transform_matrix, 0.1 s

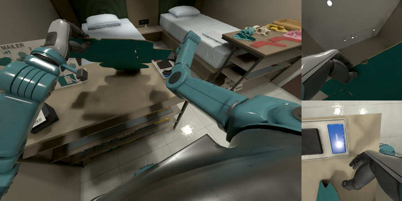R 631 -380 119, 67 58 -46, -46 -16 -87, 52, tips 15 13 124, 21 80 125, 4 80 125. L 585 -6 372, 68 -54 -49, -52 12 -85, 0, tips 15 -38 123, 21 -49 125, 3 -52 124. Base. Head -27 53. Camera 143 -33 529, 53 -27 -80, -45 -89 0
right matrix: 0.578 -0.459 0.675 0.631 -0.801 -0.161 0.576 -0.380 -0.156 -0.874 -0.461 0.119; gripper: 0.052; thumb: 0.015 0.013 0.124; index: 0.021 0.080 0.125; middle: 0.004 0.080 0.125
left matrix: -0.515 -0.520 0.681 0.585 -0.833 0.116 -0.541 -0.006 0.202 -0.846 -0.493 0.372; gripper: 0.000; thumb: 0.015 -0.038 0.123; index: 0.021 -0.049 0.125; middle: 0.003 -0.052 0.124
base: 0.000 0.000 0.000
head: -0.470 0.930

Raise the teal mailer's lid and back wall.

right matrix: 0.578 -0.459 0.675 0.632 -0.801 -0.160 0.577 -0.380 -0.157 -0.874 -0.461 0.119
left matrix: -0.515 -0.533 0.671 0.577 -0.832 0.125 -0.540 -0.002 0.204 -0.837 -0.508 0.346; thumb: 0.021 -0.064 0.111; index: 0.018 -0.028 0.113; middle: 0.005 -0.043 0.119
